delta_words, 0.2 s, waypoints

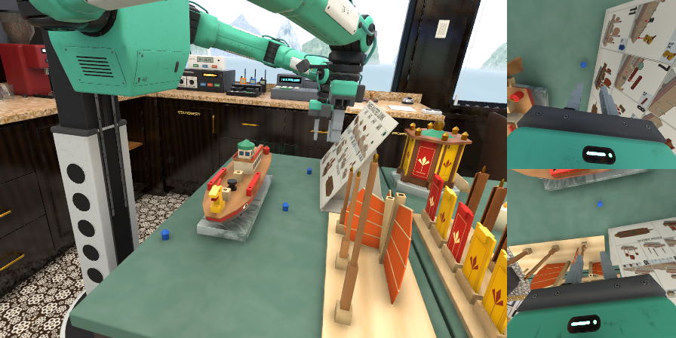R 193 161 647, -1 100 0, 20 0 98, 33. L 248 253 975, 0 100 0, 97 0 -23, 33. Base. Camera 1200, 2 36 93, 100 -4 0

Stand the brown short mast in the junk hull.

R right 24 down 10 near 37 cw 3 L right 0 tipaway 0 B500500500
